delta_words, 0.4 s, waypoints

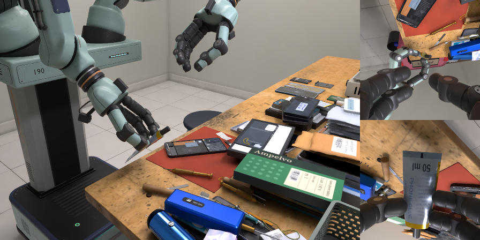R -66 325 601, 68 70 -21, 10 20 98, 29, tips 0 -28 160, 15 25 160, -15 23 160. L 32 167 719, -45 70 -55, 73 -6 -68, 24, tips 0 24 177, 15 -22 178, -15 -23 178. Camera 399, 0 41 91, 100 -1 0

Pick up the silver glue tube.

R right 5 up 7 away 8 tipnear 8 ccw 12 tipright 9 close 15t500511495i500492497m500491496 L left 14 down 20 near 17 tipaway 0t500500500i500501500m500500500
